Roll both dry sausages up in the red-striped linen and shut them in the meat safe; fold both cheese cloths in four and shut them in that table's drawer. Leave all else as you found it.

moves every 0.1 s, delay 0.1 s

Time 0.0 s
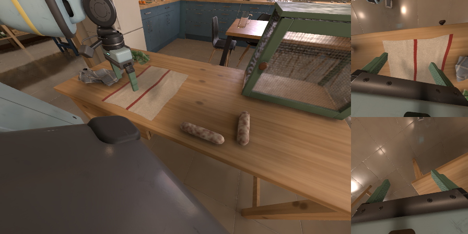C549 R615559219501600500429501570110e601503143 L452565349501600501429500570110e384507312 E544549

hold
E490495
E466483
E433467
E400451
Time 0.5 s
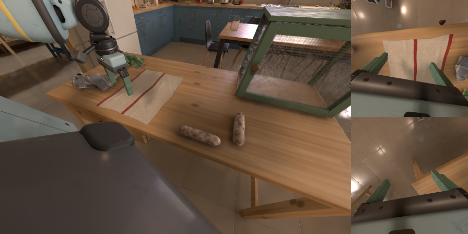C547 R615560227501600500424501565110e607504150 L443565345501600501424500565110e378507303 E540547

E377440
E369436
E378440
E403452
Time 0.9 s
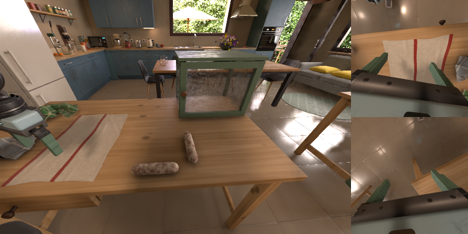C533 R602565281501600500402501519110e631509210 L394571301500600501402500519110e358513232 E511533

E439470
hold
hold
hold
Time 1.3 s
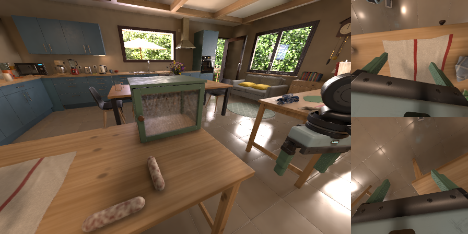C525 R583568306501600500400501493110e631513245 L378574270500600501400500492110e361516194 E495525

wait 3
E499500
E486499
E460497
E426494
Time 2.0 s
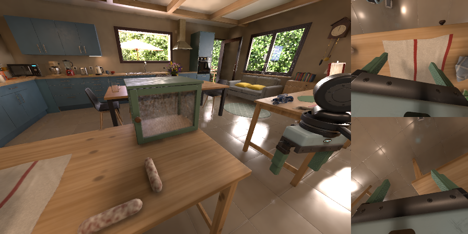C525 R581568309501600500401501489110e630513250 L376574265500600501401500489110e362516189 E493525

E394491
E370489
E359488
E362488
